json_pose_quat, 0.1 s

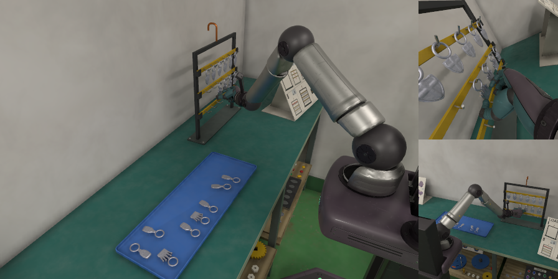R 689 -399 953, 94 -2 -33, -1 -100 0, 20, tips 17 22 106, 17 71 107, 6 43 74, -10 40 64, -21 39 58. Base. Camera 148 719 1496, 40 -74 -54, -89 -46 -1
{"arm": {"position": [0.689, -0.399, 0.953], "rotation": [0.006, 0.815, -0.005, 0.579], "gripper": 0.020, "thumb": [0.017, 0.022, 0.106], "index": [0.017, 0.071, 0.107], "middle": [0.006, 0.043, 0.074], "ring": [-0.010, 0.040, 0.064], "little": [-0.021, 0.039, 0.058]}, "base": [0.000, 0.000, 0.000]}

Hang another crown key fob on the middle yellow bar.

{"arm": {"position": [0.680, -0.398, 0.954], "rotation": [0.007, 0.816, -0.004, 0.578], "gripper": 0.022, "thumb": [0.016, 0.020, 0.106], "index": [0.016, 0.073, 0.107], "middle": [0.006, 0.044, 0.074], "ring": [-0.010, 0.040, 0.065], "little": [-0.021, 0.039, 0.059]}}
